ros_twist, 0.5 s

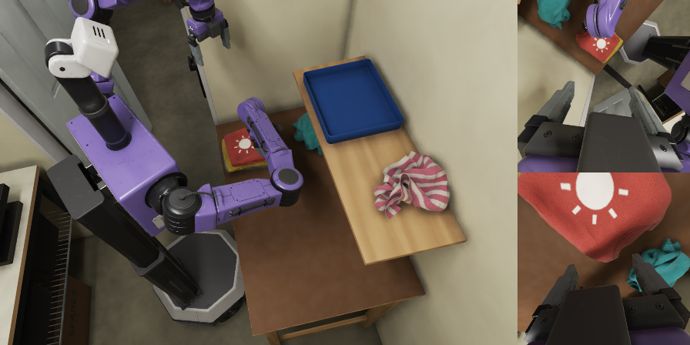R 497 -41 129, 18 -7 -98, 82 56 11, 92. L 428 88 530, 0 -1 -100, -100 -4 0, 94. Base. Camera 30 -701 1223, 28 45 -85, 77 -64 -8

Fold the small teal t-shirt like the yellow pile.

right_twist: {linear: {x: 0.055, y: -0.092, z: -0.013}, angular: {x: 0.04, y: -0.28, z: -0.58}}
right_gripper: {position: 0.092}
left_twist: {linear: {x: 0.000, y: 0.000, z: 0.000}, angular: {x: 0.00, y: 0.00, z: 0.00}}
left_gripper: {position: 0.094}
cmd_vel: {linear: {x: 0.000, y: 0.000}, angular: {z: 0.000}}
